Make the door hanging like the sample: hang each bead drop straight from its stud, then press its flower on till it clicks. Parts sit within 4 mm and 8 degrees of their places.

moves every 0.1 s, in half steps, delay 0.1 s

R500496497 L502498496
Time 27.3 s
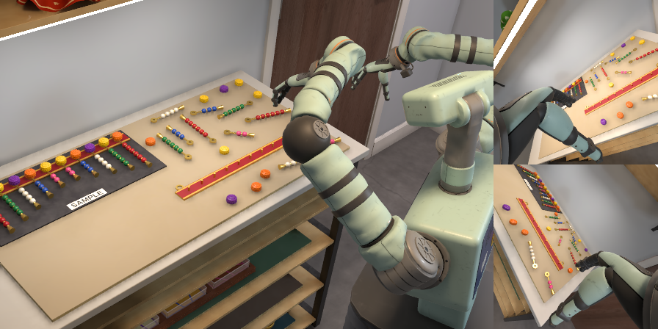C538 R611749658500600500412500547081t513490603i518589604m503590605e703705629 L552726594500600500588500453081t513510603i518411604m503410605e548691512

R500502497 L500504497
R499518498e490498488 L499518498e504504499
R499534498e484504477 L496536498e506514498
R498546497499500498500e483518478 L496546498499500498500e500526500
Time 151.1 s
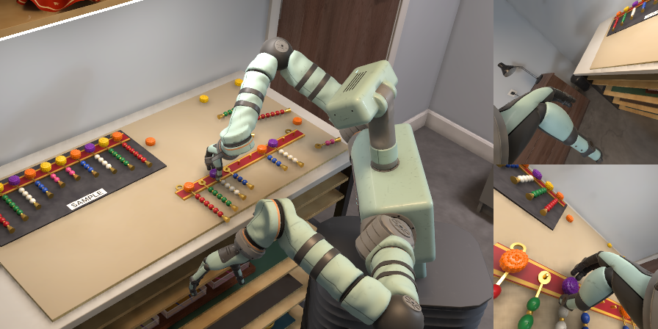C538 R506802622500600500459500591038t513514604i518565606m504564605e544728663 L511765485500600500596500527081t513510603i518411604m503410605e592739447

Rt500503500i500496500m500497500
Rt500505500i500494500m500495500
Ri500494500
Rt500504500i500493500m500495500
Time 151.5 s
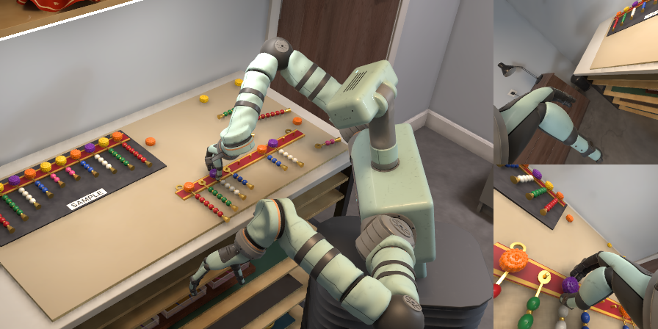C538 R506802622500600500459500591030t513518604i518560606m504560605e544728663 L511765485500600500596500527081t513510603i518411604m503410605e592739447

Rt500504500i500493500m500495500
Rt500504500i500498499m500495500
Rt500504500m499500500
Rt500503499i499494498m500499499
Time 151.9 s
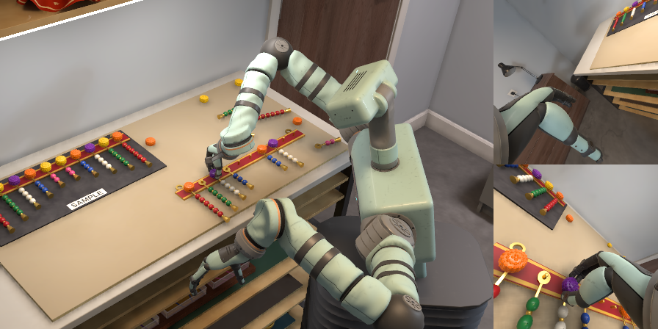C538 R506802622500600500459500591025t513520605i518558605m503558606e544728663 L511765486500600500596500527081t513510603i518411604m503410605e592739447

Rt500507498i499491498m500497498
Rt501510498i499489498m500495499
Rm500495499
R503494500m500496499
R503494500
R503494500
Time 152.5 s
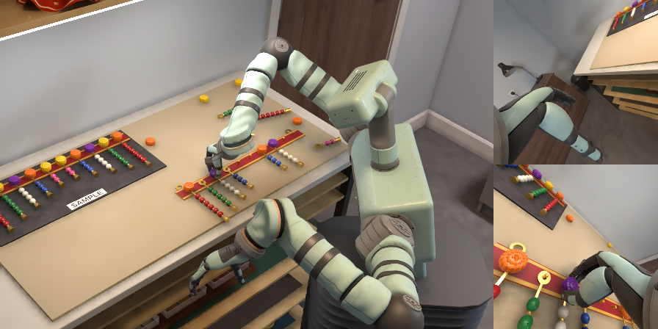C538 R506802622500600500459500591023t513521605i518556606m503557605e544728663 L511765486500600500596500527081t513510603i518411604m503410605e592739447

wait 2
R503496500t500507498i500493498m500497499
R503498500t500502500i500498500m500499500
Rt500499500i500501500m500501500
Rt500499500i500501500m500501500
R503496500t500498500i500502500m500502500
R501492502t500497500i500502500m500502500
R500478503t500495500i500507500m500505500
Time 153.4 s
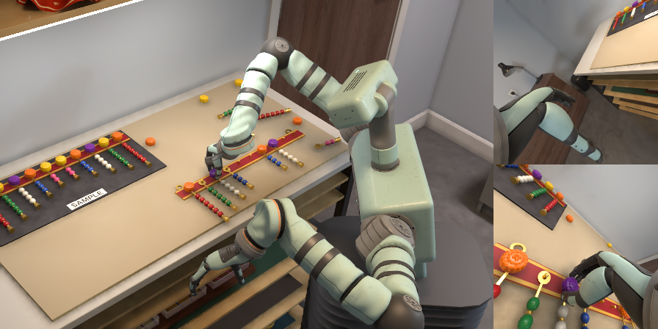C538 R506801622500600500459500591028t513519605i518559606m503560606e544727663 L511765485500600500596500527081t513510603i518411604m503410605e592739447

R493464508500498500500t500490500i500511499m500510500
R475458523500494500500t500492500i500509499
R453460537500490500500m500505499
R432466552500486500500
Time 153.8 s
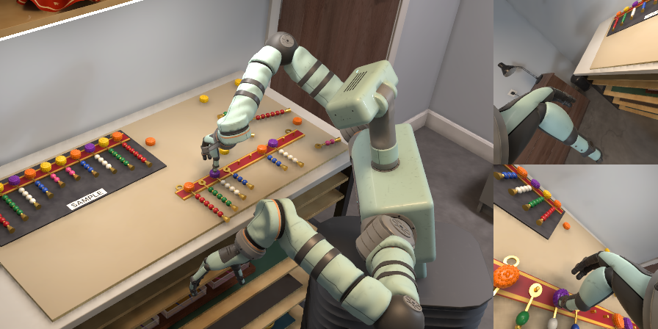C538 R500793627500600500455500589046t512510605i518569605m503569606e547724666 L511765485500600500596500527081t513510603i518411604m503410605e592739447

R416474562500482500500
R410484567501482502500
R410492570500482503500
R410500570500480503500
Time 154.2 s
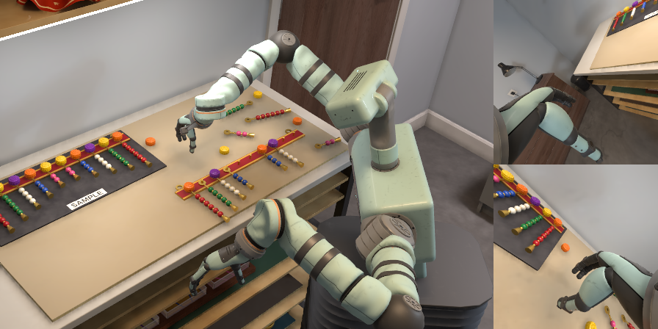C538 R480790641501600500444501583047t513510605i518570605m503569605e548727670 L511765486500600500596500527081t513510603i518411604m503410605e592739447

R410510567500480503500
R419516559500484503500
R433520551500486503500
R452522539502488503500
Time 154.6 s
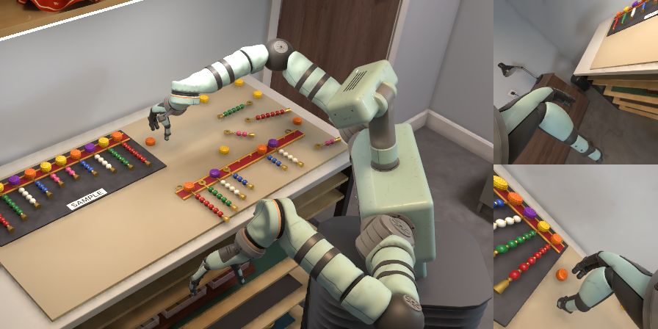C538 R462793654501600499433501575047t513509605i518570605m503569605e544735671 L511765486500600500596500527081t513510603i518411604m503410605e592739447

R469520525502492503500
R486512511
hold
hold
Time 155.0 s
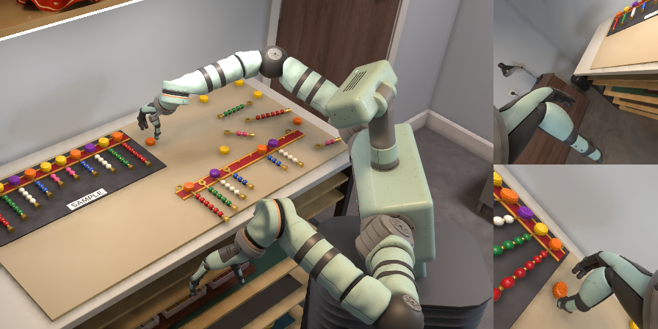C538 R458796658500600500431500572047t513509605i518570605m503569605e543738670 L511765486500600500596500527081t513510603i518411604m503410605e592739447

R503496500498500501500
hold
R503502500t500504500i500497500m500498500
R501520502t500506500i500495500m500495500
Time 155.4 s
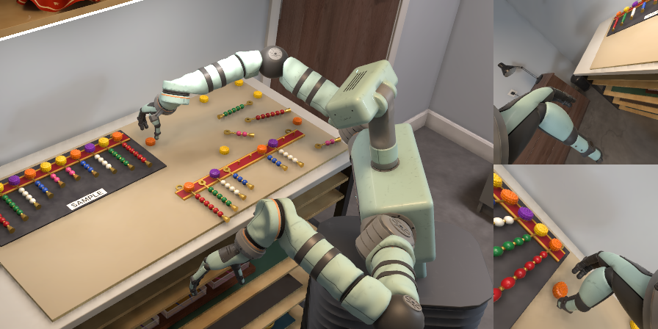C538 R458797657500600500431500572046t513510605i518569605m503569605e543738671 L511765486500600500596500527081t513510603i518411604m503410605e592739447

R501536502t500506500i500495500
R503536500t500505500i500495500m500495500
R503526500t500504500i500495500m500496500
R503512500t500504500i500495500m500496500
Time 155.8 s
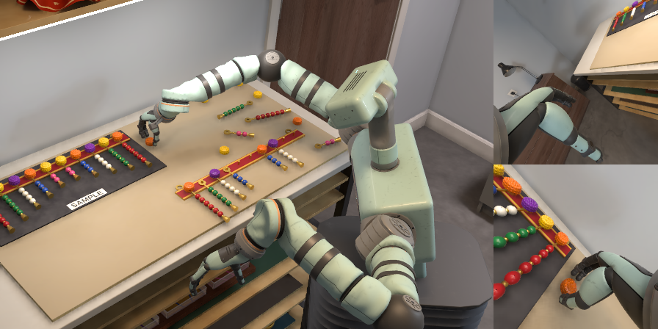C538 R458804657500600500431500572035t513516605i518564605m503563605e542741671 L511765486500600500596500527081t513510603i518411604m503410605e592739447

R503502500t500504500i500495500m500496500
Rt500505500i500495500m500496500
Rt500505500i500495500m500496500
Rt500503500i500495500m500496500
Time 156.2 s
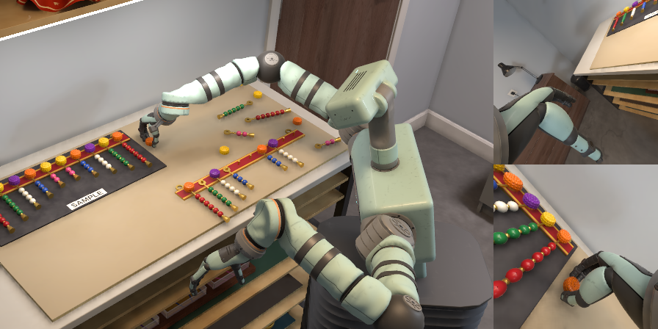C538 R458805657500600500431500572025t513520605i518558606m503558605e541742671 L511765486500600500596500527081t513510603i518411604m503410605e592739447

Rt500502499i500499500m501500500
Rt500507498i500497499m500500499
Rt501511497i499495498m500498499
Rt501512497i499493498m500497499
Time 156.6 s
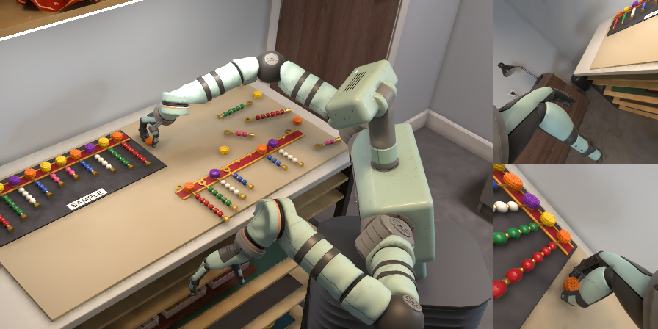C538 R458805657500600500431500572023t513522604i518557605m503558605e541742671 L511765486500600500596500527081t513510603i518411604m503410605e592739447

Rm500496499
R503492500t501507499i500495499m500497500
R506470501
R513448497500504500500
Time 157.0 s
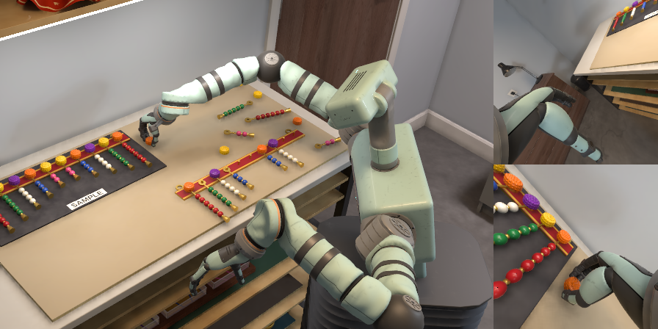C538 R458804657500600500431500572023t513522604i518557605m503558605e541742671 L511765486500600500596500527081t513510603i518411604m503410605e592739447

R542446482500512500500
R572454468500520500500
R591470460500526500500t500509498m500497499
R602482454500530497500t500510498i500494499
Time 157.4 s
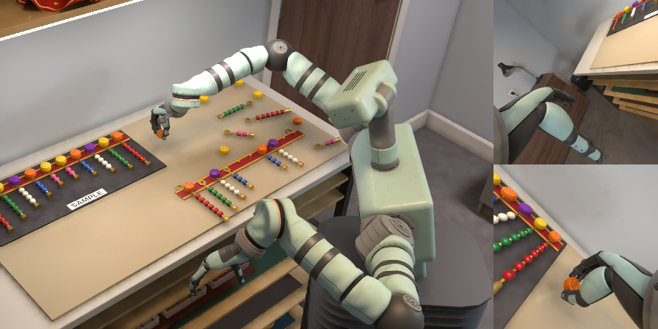C538 R471793651499600500441499581023t513522605i518556605m503558605e547732673 L511765486500600500596500527081t513510603i518411604m503410605e592739447

R608490452500532497500t500511497i500493498
R608496452500532497500m501496498
R608500452499534498500
R606504453499532498500e497492487
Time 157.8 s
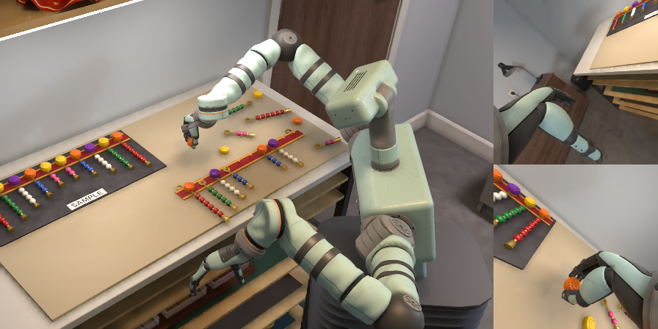C538 R494792640499600500463500593022t512522604i518556605m504558605e551725672 L511765486500600500596500527081t513510603i518411604m503410605e592739447

R596506457500528497500
R584510464500526497500
R563514473500520497500
R542516482500512497500
